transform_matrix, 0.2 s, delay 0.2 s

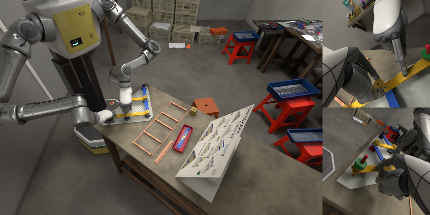R 485 -217 48, -1 5 -100, 0 100 5, 0, tips 27 86 101, 31 120 131, 6 44 70, -11 41 63. L 516 -103 79, 0 0 -100, -70 72 0, 10, tips 15 -31 134, 17 -66 135, 7 -48 67, -11 -46 61. Base. Camera 1032 -496 822, -37 55 -75, 81 58 3
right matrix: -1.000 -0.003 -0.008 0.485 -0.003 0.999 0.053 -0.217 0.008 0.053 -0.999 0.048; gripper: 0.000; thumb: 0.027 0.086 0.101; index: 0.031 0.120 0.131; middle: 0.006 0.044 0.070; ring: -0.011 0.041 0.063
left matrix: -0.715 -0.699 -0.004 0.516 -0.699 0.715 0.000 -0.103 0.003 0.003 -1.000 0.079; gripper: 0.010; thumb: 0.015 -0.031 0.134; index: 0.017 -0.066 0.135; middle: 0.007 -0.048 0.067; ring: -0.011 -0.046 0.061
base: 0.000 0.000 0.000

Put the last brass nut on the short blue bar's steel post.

right matrix: -1.000 0.001 -0.003 0.484 0.001 1.000 0.004 -0.218 0.003 0.004 -1.000 0.040; thumb: 0.028 0.085 0.102; index: 0.027 0.108 0.134; middle: 0.006 0.044 0.069; ring: -0.011 0.040 0.064
left matrix: -0.715 -0.699 -0.004 0.516 -0.699 0.715 0.000 -0.104 0.004 0.003 -1.000 0.072; gripper: 0.000; thumb: 0.016 -0.044 0.131; index: 0.019 -0.054 0.132; ring: -0.011 -0.045 0.061
